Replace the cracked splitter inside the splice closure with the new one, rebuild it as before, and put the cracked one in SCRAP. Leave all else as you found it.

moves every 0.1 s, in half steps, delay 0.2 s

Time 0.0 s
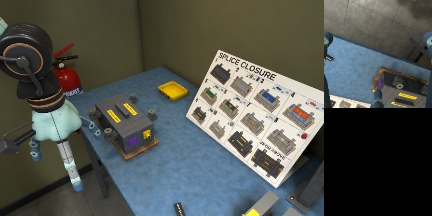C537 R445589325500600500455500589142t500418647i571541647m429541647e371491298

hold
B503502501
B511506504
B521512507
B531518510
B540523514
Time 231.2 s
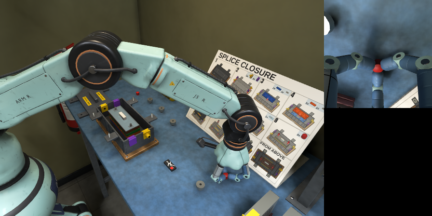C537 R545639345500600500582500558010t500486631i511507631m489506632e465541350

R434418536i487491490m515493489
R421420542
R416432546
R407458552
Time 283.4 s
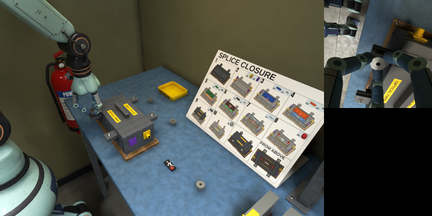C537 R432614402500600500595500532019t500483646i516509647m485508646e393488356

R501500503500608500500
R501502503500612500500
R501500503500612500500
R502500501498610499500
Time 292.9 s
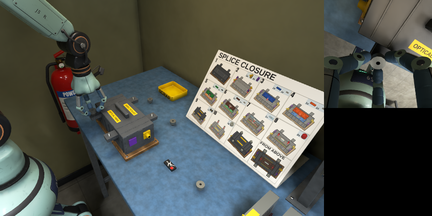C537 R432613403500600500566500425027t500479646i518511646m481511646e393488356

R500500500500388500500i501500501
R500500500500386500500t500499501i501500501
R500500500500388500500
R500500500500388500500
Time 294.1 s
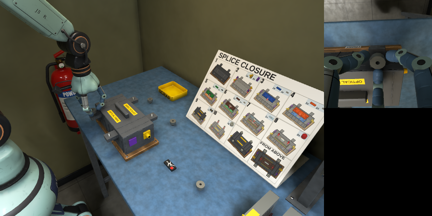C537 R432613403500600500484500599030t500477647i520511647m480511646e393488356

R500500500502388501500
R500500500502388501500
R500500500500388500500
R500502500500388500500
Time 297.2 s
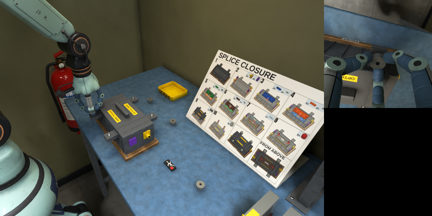C537 R432614403500600500477500597019t500482646i515509646m486509646e393488356

R498500499499606502500t500512495i485492493m512490493
R497500501499604502500t500510495i486494493m509490494
R499500502500604500500t500512495i484494492m510487493
R499500502500600500500t500513494i481495491m511485492
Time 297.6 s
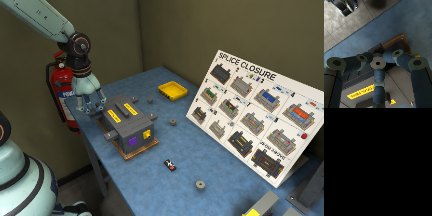C537 R432614403500600500554500584019t500483646i517507646m487511646e393488356

R499500502500478500500t500514493i479496490m511484491
Rt500514493i479498491
Ri481497491m515487490
hold
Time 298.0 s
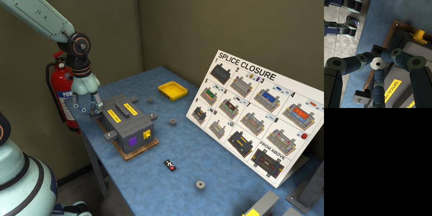C537 R432614403500600500582500557019t500482646i516506646m485509646e393488356

hold
R503500499500544500500
R504500498500588500500
R504500498500604500500
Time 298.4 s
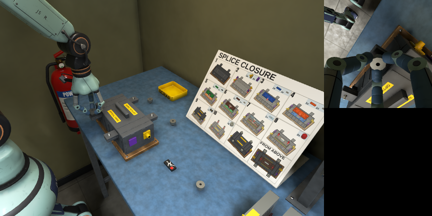C537 R431614403500600500578500563019t500483646i515508646m483508646e393488356

R503500499500604500500i480499491m513485490
R503500499500608500500i478503492m511482491
R500500500500486500500i478506492m509479491
Ri478509492m508478491
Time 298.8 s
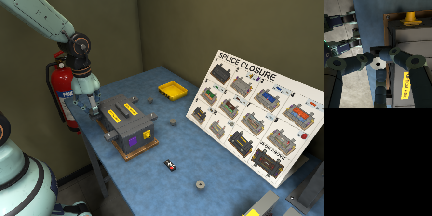C537 R432614403500600500600500491018t500483646i517501645m489513645e393488356

hold
hold
hold
R501500498500500500500
hold
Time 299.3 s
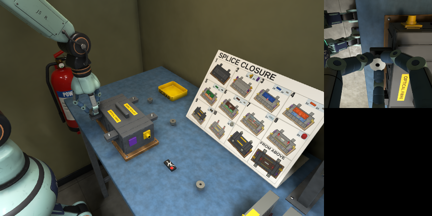C537 R432614403500600500600500508018t500483646i515505646m484511646e393488357

Ri481504492m512480489
hold
Rt500512494i484500493m514484490
Rt500505498i493500498m506493497
R500500496500504500500t500499500i500501500m500500501
Rt500497500i502502500m498501500
R500500496t500496500i503503500m496502500
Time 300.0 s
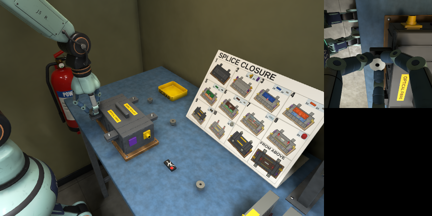C537 R432614403500600500600500508019t500483646i515504646m484511646e393488357

Rt500494500i505506500m494502500
Ri505507500m496501500
Ri503506500m498500500
hold
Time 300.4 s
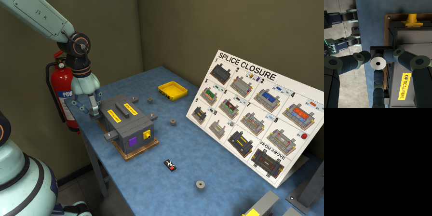C537 R432614403500600500600500507030t500477646i520509646m480513647e393488356

R500492500
R500482500i500501501
R500474500i500500501
R500472500
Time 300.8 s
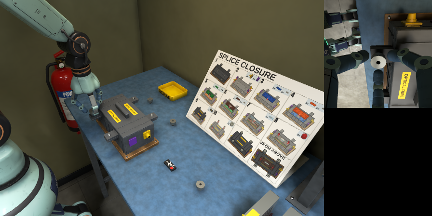C537 R432613402500600500600500507034t500475646i522513646m479513646e393488356

R502480501
hold
hold
R511490512500480500500t500499500m499500500
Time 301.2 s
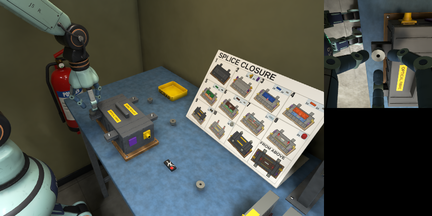C537 R432607403500600500600500507034t500475646i522513647m479513646e390487352

R526478526500458500500
R552484549500438500500
R575494572500420500500
R587500584500414500500
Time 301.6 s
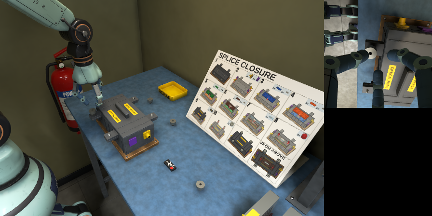C537 R436604407500600500596500528035t500474646i522513647m478513646e391488354

R588500585500412500500
R590500586503410499500
R590500586503410499500
R590506586501408498500
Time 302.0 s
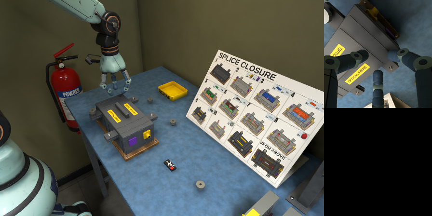C537 R455604424499600499559501581035t500474646i522513647m478513647e405493369

R586518581501408498500
R570550566503406499500
R550582551503406499500
R534590536504420498500
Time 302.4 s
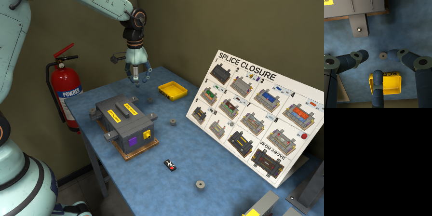C537 R472606440499600499502501600035t500474646i522513647m478513647e419504384

R524580525502436497500
R516558515501454498500
R508540510501470498500
R504520505501484498500
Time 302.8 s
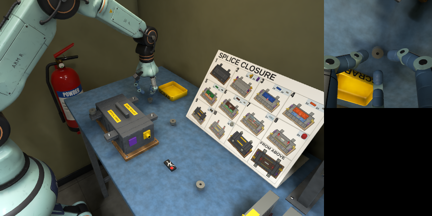C537 R482625449500600499441500580035t500474646i522513647m478513647e430517395

hold
R500500500
hold
R500502500
R500516500
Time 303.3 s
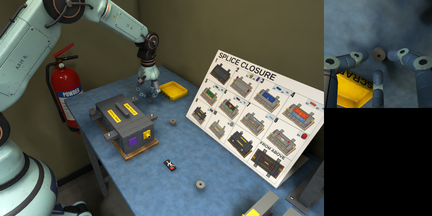C537 R483629450500600500432500574035t500474646i522513647m478513647e431521397

R497532501
R497534501
R499528502
R500514500
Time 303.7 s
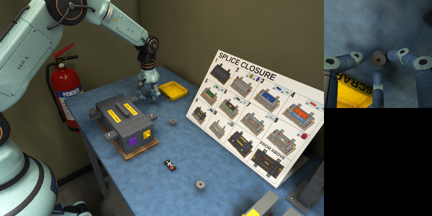C537 R483634450500600500432500574035t500474646i522513647m478513647e432522398

R500504500
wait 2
Rt500504500i495497500m504497500
hold
Rt500504500i495497500m504498500
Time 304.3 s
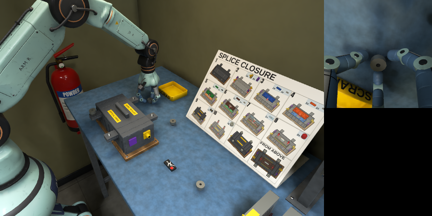C537 R483636450500600500433500574035t500474646i522513647m478513647e433524399

Rt500504500i495497499m504498500
Rt500504500i495497499m504498500
Rt500504500i495497500m505497500
Rt500501500i497498499m503498499
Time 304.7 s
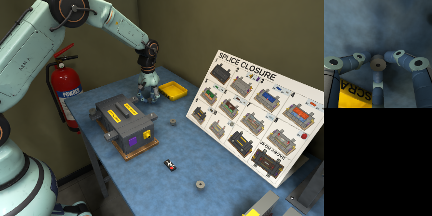C537 R483636450500600500433500574025t500479646i517510647m482510647e433524399

Rt500505498i492496496m508496496
Rt500509495i487493492m513493492
Rt500511495i486492492m514493492
Ri487493493m513493493
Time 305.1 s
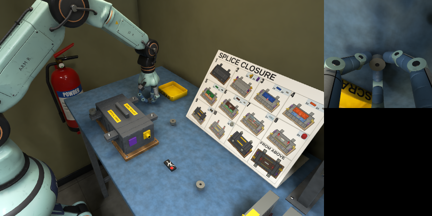C537 R483636450500600500433500574021t500481647i515508647m483509647e433524399

Ri488493493
hold
Ri488492493
hold
R500496500500498500500t500509496i489493494m511494494
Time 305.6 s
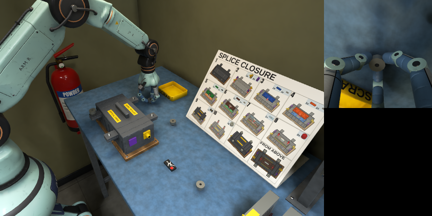C537 R483636450500600500433500574019t500481646i514508646m484509646e433524399

R500488500500492500500t500508496i490493494m510494495
R499468497502478501500i491494495
R496438495502460501500m509495495
R491410487500444500500t500508497m509495496
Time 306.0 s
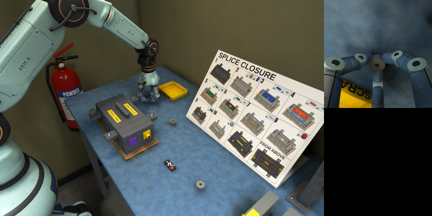C537 R483635450500600500431500572020t500481646i514508646m484509646e433523399

R487392480500432500500t500507497i491494495
R478394467500424500500m508495496
R469404452500416500500
R458436435500416500500i492494496
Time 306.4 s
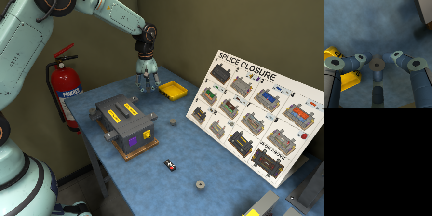C537 R481617448500600500408500540020t500481646i514508646m484509646e427514392

R448474422500422500500
R450508426499432502500
R467532451499442502500
R485538476498456499500
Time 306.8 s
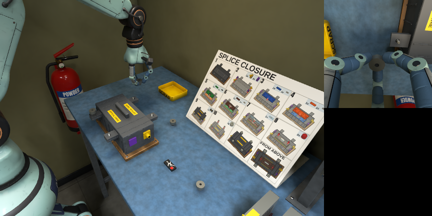C537 R473603437500600501401501486020t500481646i514508646m484509646e416501379

R495530492498474499500
R500516500500488500500
R500506500
hold
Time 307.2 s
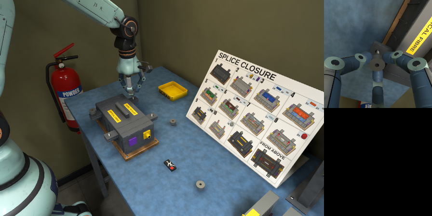C537 R467609427500600500414500449020t500481646i515508646m484509646e414499377

R500500500
hold
R500502500t500509496i488493493m512494494
R499506497t500510496i487493493m513493493
R499508497
R500510500
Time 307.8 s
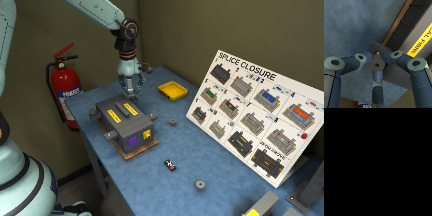C537 R467611427500600500416500446020t500481646i514508646m484509646e415499377

R500510500
R500510500
R500510500
hold
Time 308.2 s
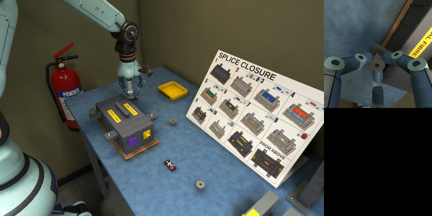C537 R467613427500600500416500446019t500481646i514508646m484509646e416500378

R500500500
hold
R500500500
hold
hold
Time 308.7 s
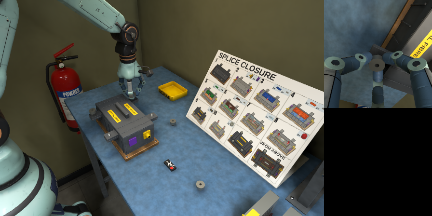C537 R467614427500600500416500446019t500481646i514508646m484509646e416500378

R502500501500546500500t500511495i486491492m515492492
R501502503499594502500t500513494i484491491m516491491
R501502503499608502500i484491490m516490491
R502500501499610502500
R502500501498610499500
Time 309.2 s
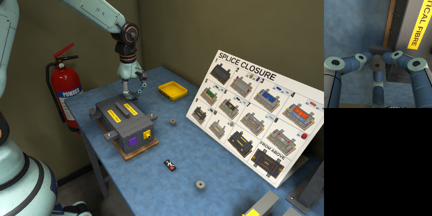C537 R467614427500600500401500488019t500482646i514508646m485509646e416500378

R502502501498610499500
R502502501500612500500
R503500499500610500500
R501500498500610500500
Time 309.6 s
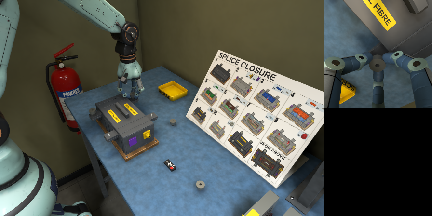C537 R467614427500600500425500566019t500482646i514509646m485510646e416500379

R500502500499608502500
R501502498499610502500
R501500498500612500500
R501500498500612500500
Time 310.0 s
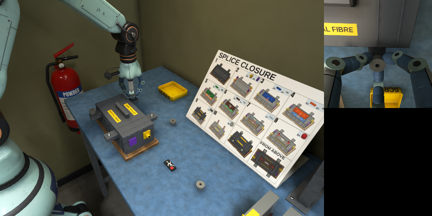C537 R467614428500600500498500600019t500482646i514509646m485510646e416500379

R501502498500608500500i483490490m515488491
R501502498497610501500
R499500497499608502500
R498502499500612500500
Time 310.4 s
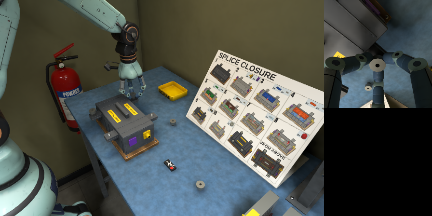C537 R467614428500600500574500568019t500482646i514509646m485510646e416500378

R498502499498612499500
R498500499498610499500
R498502499500610500500
R498502499500610500500
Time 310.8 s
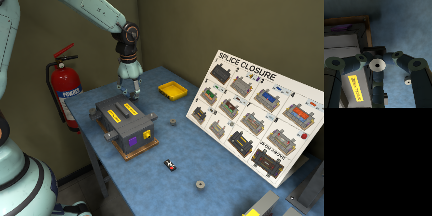C537 R467614427500600500600500501019t500482646i514509646m485509646e416500379

R498502499500610500500
R498502499500608500500
R498502499499608502500
R499502502499612502500
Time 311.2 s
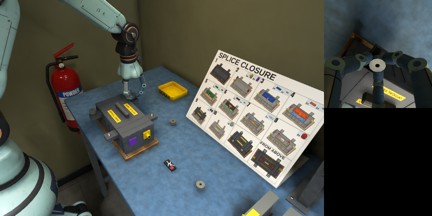C537 R467614427500600500559500420019t500482646i514509646m485509646e416500379

R499502502498612499500
R499502502498610499500
R499502502500602500500
R499502502500564500500
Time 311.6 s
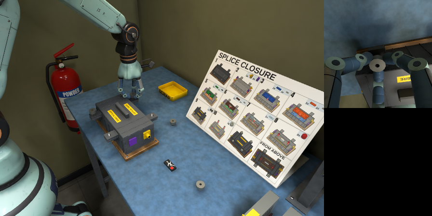C537 R467614427500600500479500402019t500482646i514509646m485509646e416500379

hold
hold
hold
R499496502t500506498i491495496m508494496
